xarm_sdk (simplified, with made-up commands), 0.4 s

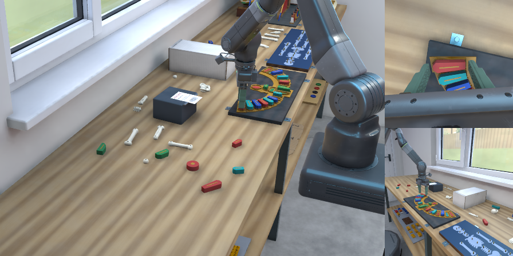R 451 -283 46, 1 0 -100, 31 -95 1, 68. Base. Camera 35 1392 833, 30 -83 -47, -94 -35 3
arm.set_servo_cartesian([451.4, -283.2, 45.9, 179.7, -0.4, 18.0])
arm.set_gripper_position(524)
base.move(0.0, 0.0, 0.0)

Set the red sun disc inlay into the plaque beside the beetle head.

arm.set_servo_cartesian([455.6, -203.6, 80.0, 179.8, -0.4, 15.6])
arm.set_gripper_position(385)
